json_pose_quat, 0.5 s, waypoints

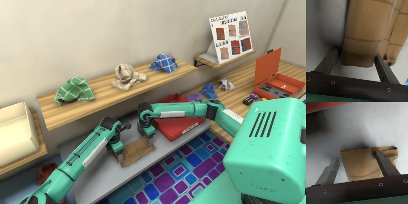R 599 -53 855, 0 -1 -100, -100 3 0, 78. L 603 127 856, -1 0 -100, -100 3 1, 79. Base. Camera 65 281 1605, 64 -46 -61, -59 -81 -1
{"right": {"position": [0.599, -0.053, 0.855], "rotation": [0.001, 0.697, -0.717, 0.004], "gripper": 0.078}, "left": {"position": [0.603, 0.127, 0.856], "rotation": [0.004, 0.698, -0.716, -0.003], "gripper": 0.079}, "base": [0.000, 0.000, 0.000]}

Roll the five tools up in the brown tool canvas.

{"right": {"rotation": [-0.003, 0.697, -0.717, 0.005]}, "left": {"position": [0.603, 0.127, 0.853], "rotation": [0.001, 0.698, -0.716, 0.001]}}
